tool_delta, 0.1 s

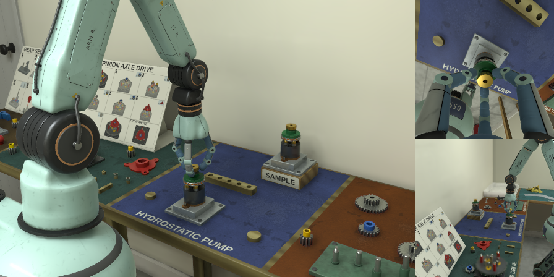R -55 527 1095, 0 100 1, 78 0 -63, 33, tips 0 -25 147, 21 12 147, -22 12 147. Base. Camera 657, -1 38 93, 100 3 0

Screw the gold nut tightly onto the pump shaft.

R500500500499500449501t500500500i500500500m500500500 B500500500
